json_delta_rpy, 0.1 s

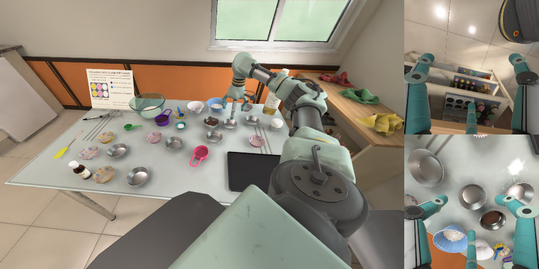R 450 -579 114, 0 0 -100, 41 91 0, 98, tips 0 -58 147, 49 28 147, -49 28 147. L 67 622 140, 0 0 -100, -1 -100 0, 142, tips 0 82 147, 71 -41 147, -71 -41 147. Base. Head -40 45. Camera 85 -52 546, 54 -46 -70, -64 -77 0

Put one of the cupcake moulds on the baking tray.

{"right": {"position": {"x": 1.7, "y": 0.8, "z": -15.2}}}
